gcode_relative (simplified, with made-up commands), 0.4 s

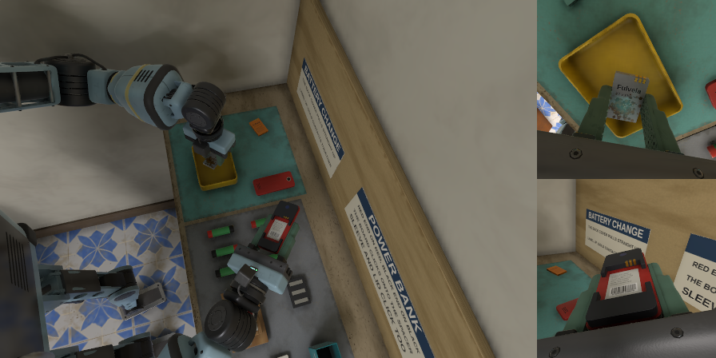R 521 -34 168, 77 64 0, 59 -71 37, 46. L 455 224 64, 0 0 -100, 62 -79 0, 33. Base. Camera 382 -185 797, 22 37 -90, 92 -39 7

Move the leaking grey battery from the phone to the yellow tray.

T1 G91 G1 X0.0 Y0.0 Z0.0 A0.0 B0.0 C0.0 S36.6
T2 G91 G1 X0.0 Y1.2 Z-4.1 A0.0 B0.0 C0.0 S0.0
